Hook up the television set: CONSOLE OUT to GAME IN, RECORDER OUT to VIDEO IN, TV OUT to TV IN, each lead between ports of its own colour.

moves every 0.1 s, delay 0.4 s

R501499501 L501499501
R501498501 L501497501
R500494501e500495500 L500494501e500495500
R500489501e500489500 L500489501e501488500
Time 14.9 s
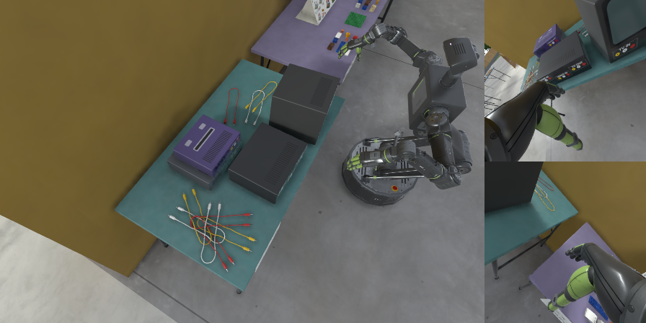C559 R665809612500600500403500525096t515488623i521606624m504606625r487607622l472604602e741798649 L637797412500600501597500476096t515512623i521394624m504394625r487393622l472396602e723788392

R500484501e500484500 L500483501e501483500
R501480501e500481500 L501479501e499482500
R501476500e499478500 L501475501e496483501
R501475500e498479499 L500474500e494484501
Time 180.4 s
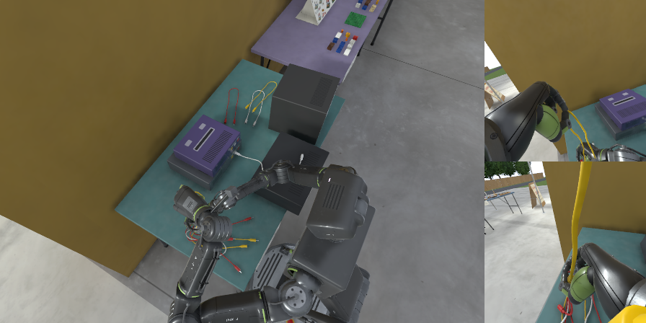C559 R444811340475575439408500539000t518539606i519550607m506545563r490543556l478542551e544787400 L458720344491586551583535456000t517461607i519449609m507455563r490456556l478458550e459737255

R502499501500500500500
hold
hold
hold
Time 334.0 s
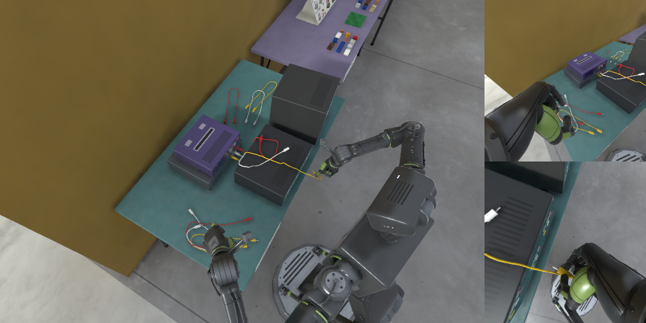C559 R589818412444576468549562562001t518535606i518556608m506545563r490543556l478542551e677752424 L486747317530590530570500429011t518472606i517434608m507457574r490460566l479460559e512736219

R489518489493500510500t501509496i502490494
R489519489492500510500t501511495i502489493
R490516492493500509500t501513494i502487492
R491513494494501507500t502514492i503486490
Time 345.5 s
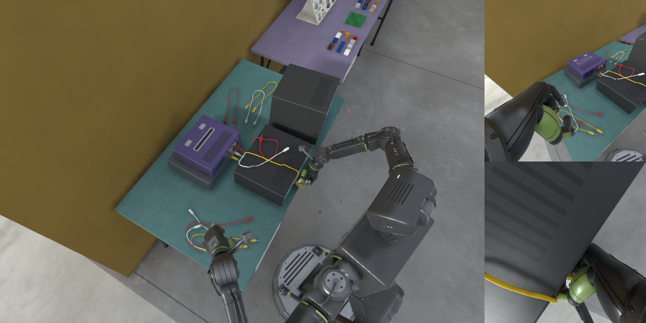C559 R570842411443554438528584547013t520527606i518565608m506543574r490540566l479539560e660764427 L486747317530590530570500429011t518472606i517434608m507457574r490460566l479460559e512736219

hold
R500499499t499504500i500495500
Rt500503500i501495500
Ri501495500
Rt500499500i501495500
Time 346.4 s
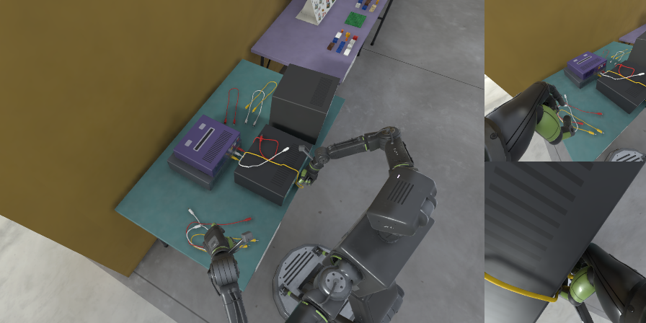C559 R570842411443554438528584547003t517532606i519557608m506543574r490540566l479539560e660764427 L486747317530590530570500429011t518472606i517434608m507457574r490460566l479460559e512736219

R500499500499500500500t502518491i503483489m500500497r500500497l501500497
R499499500499501498500m500500497
R498499502499502497500m500500497r499500497l501501498
R496499502498503496500t503518490m500500497r499500497l500500498
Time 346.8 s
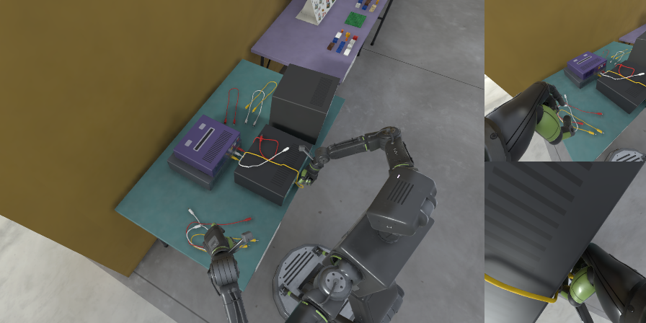C559 R570842411443554438528584547000t517534605i519555607m506544572r491540563l479539557e660764427 L486747317530590530570500429011t518472606i517434608m507457574r490460566l479460559e512736219

R495499503497504496500
R493499504497504495500i504482488m500500497r500501497l500500498
R492498505497505494500
R491498505497505494500m500500497l500501498
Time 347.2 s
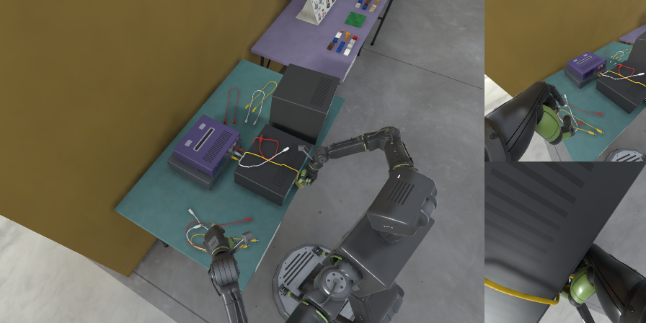C559 R570842411444554438531584545000t516535606i519556608m507544568r490540560l479540555e659764427 L486747317530590530570500429011t518472606i517434608m507457574r490460566l479460559e512736219

R489498506497504495500
R489498506498503497500m500501498r500501499l500501499
R489498506
R490498506500501500500
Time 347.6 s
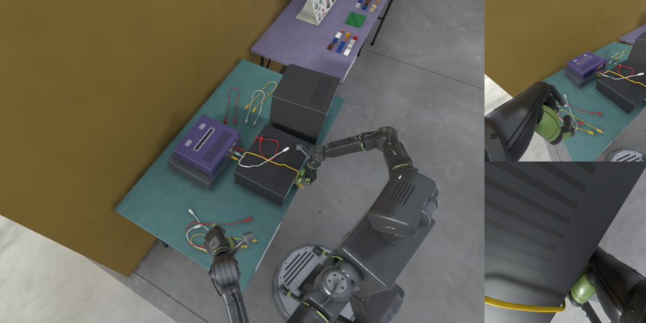C559 R569842411444556439543582537000t513535605i519556608m507544564r490541557l479540552e655764427 L487747316530590530570501429011t518472606i517434608m507457574r490460566l479460559e512736219

Rr499501499l500501499
hold
hold
hold
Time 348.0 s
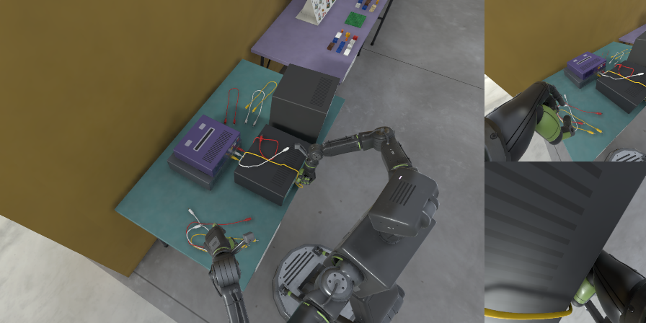C559 R569842412445557439547582534000t511536605i519556608m507545563r490542556l478541551e653764427 L487747316530590530570501429011t518472606i517434608m507457574r490460566l479460559e512736219

R497499501r500501500
R501499499t507512494i502488492m500500503r500500502l500499501
R502499499t506502500i500500498m500499506r501498506l501498505
Rt504494501i498508499m500501508r500498508l501498508
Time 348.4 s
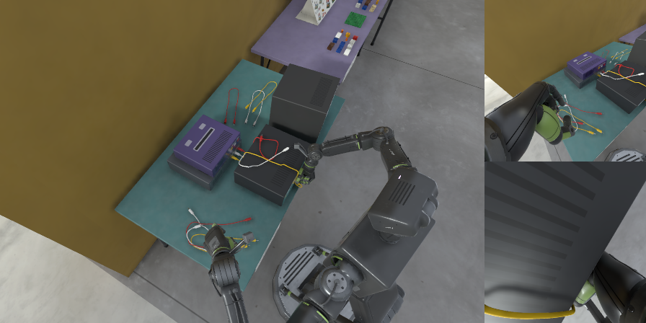C559 R568842412444557439547582534000t512536605i519556608m507545562r489543556l478542551e652764427 L487747316530590530570501429011t518472606i517434608m507457574r490460566l479460559e512736219

R500500500t504493502i497510500m500499508r500498507
R501500500t504492502i498509500m500500506r500499505
R504497502t503494501i499504501r500500502l500500502
R508493505t503496500i499500500r500500501
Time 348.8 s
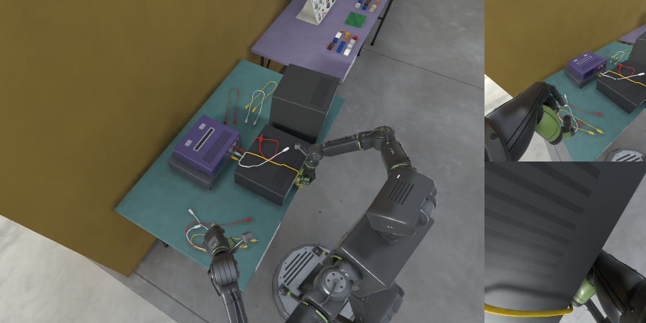C559 R568842412444557439546582534000t514535605i520557608m507544567r490541560l478540554e654764428 L486747317530590530570500429011t518472606i517434608m507457574r490460566l479460559e512736218

R513488509i500499500e511490502
R516484511500499500500i500499500e515486502
R517475512502497499500
R515465511503494497500t499501500
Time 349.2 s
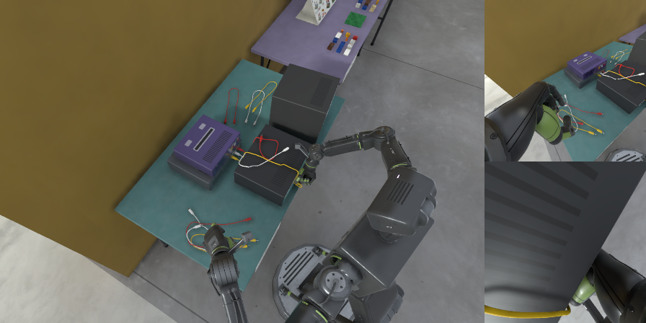C559 R570841413444557439546582534013t518527607i517566608m507544574r490540566l478540559e655763428 L486747317530590530570500429011t518472606i517434608m507457574r490460566l479460559e512736219

R509455510504492496500t498502500
R503449508505490496500
R499446507506489496500t499502500
R496446506507489496500t500501500
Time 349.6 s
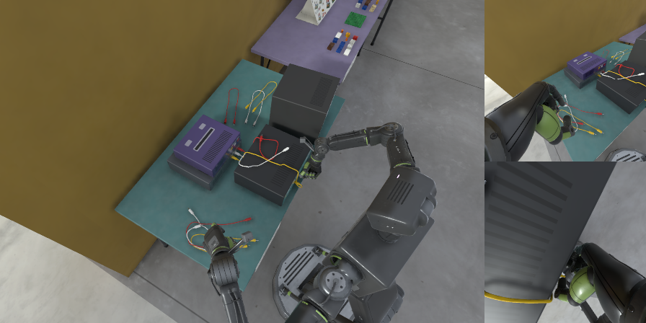C559 R576833417447559439546580537014t519526606i517566608m507544574r490540566l478539560e660759428 L486747317530590530570500429011t518472606i517434608m507457574r490460566l479460559e512736218

R493449507508488496500e485478505
R491454508509486496500e480478505
R489462510510485497500e478481504
R489472511510485497500
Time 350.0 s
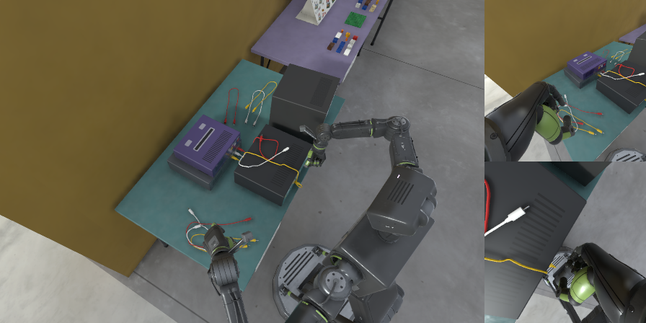C559 R578811421460567437545574550012t517528607i517566608m507544574r490540566l478539560e662750430 L486747317530590530570500429011t518472606i517434608m507457574r490460566l479460559e512736219

R488480511510485498500
R488486511510484499500
R488490512511484500500
R488493512511485501500
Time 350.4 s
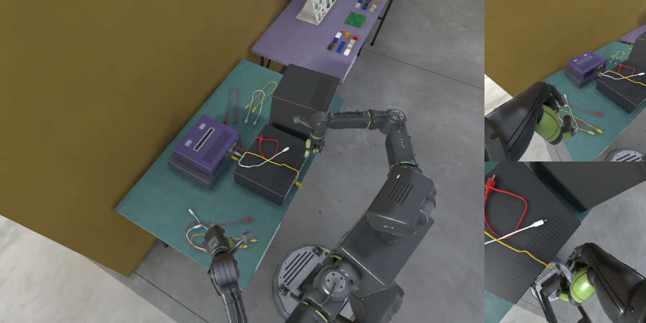C559 R573792425479579442534562571011t517529606i517566608m507544574r490540566l478539560e652739432 L486747317530590530570500429011t518472606i517434608m507457574r490460566l479460559e512736219

R488497512511485502500
R488499512510485502500
R488500512510485503500
R489502511510485504500
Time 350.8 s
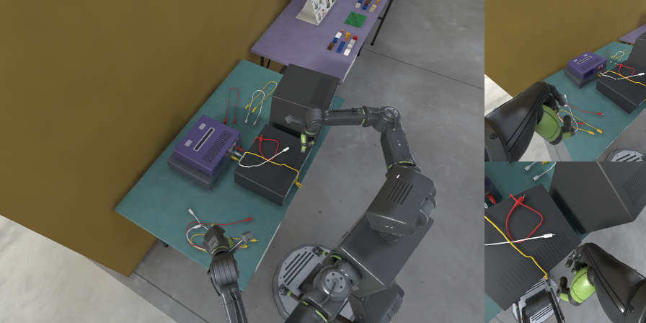C559 R569788430491586451519550584011t517529606i517566608m507544574r490540566l478539560e646737432 L486747317530590530570500429011t518472606i517434608m507457574r490460566l479460559e512736219

R489504511510485505500
R489506511509485505500
R490509511509485506500
R491512511509485506500e506506501
